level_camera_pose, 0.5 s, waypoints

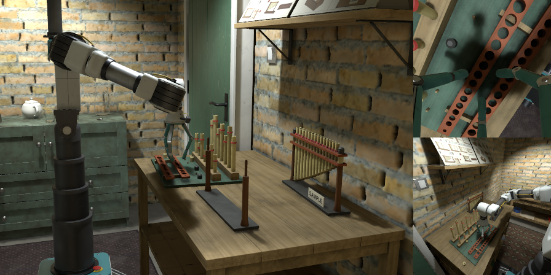R -128 465 1850, 0 100 1, -97 0 -24, 56, tips 0 -34 199, 30 17 200, -30 17 200. Base. Camera 1333, 0 20 98, 100 -1 0
R468616713500600501403500476056t500500500i500500500m500500500 B500500500

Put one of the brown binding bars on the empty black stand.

R468625713500600501403500476057
